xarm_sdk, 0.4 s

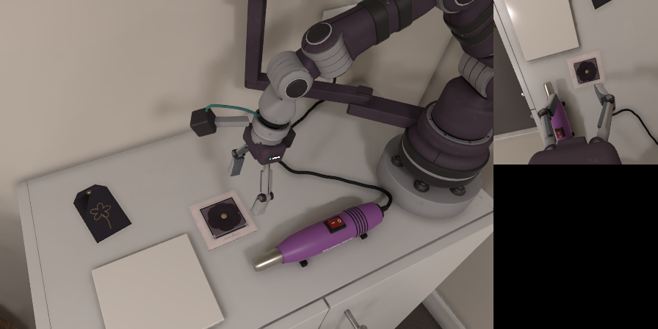R 213 -278 115, 13 -17 -98, -70 -71 3, 63. Camera 533 -187 555, -62 -18 -76, -32 95 4
arm.set_servo_cartesian([213.2, -277.5, 115.2, 178.1, -12.5, -44.0])
arm.set_gripper_position(582)

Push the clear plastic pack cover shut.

arm.set_servo_cartesian([210.1, -273.5, 125.3, 177.9, -11.8, -44.0])
arm.set_gripper_position(850)
